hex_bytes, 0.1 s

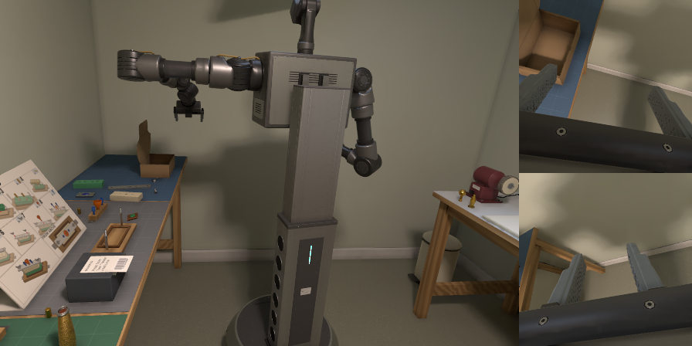R 226 398 1790, -42 51 75, 89 39 24, 50. L -337 252 1604, -13 67 73, 98 0 18, 110. Base. Camera 596, 2 31 95, 100 -6 0

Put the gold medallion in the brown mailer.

8008008008008008008B98008008008008008000009A280B8C2
